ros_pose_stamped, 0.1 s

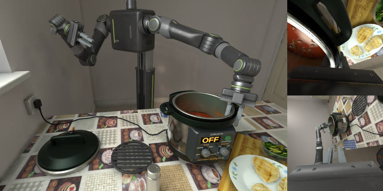R 486 100 1188, -23 87 -43, 13 -41 -90, 15. L 387 772 937, 32 1 -95, -5 100 -1, 24. Camera 996 812 1281, -73 -54 -42, -60 80 0
right_pose: {position: {x: 0.4857, y: 0.0996, z: 1.1878}, orientation: {x: -0.837, y: -0.121, z: 0.064, w: 0.529}}
right_gripper: {position: 0.0153}
left_pose: {position: {x: 0.3872, y: 0.7725, z: 0.9368}, orientation: {x: -0.028, y: 0.987, z: 0.000, w: 0.160}}
left_gripper: {position: 0.0237}

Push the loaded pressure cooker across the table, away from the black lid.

right_pose: {position: {x: 0.4860, y: 0.0994, z: 1.1876}, orientation: {x: -0.837, y: -0.121, z: 0.064, w: 0.530}}
left_pose: {position: {x: 0.3882, y: 0.7719, z: 0.9372}, orientation: {x: -0.028, y: 0.987, z: -0.001, w: 0.160}}
left_gripper: {position: 0.0507}
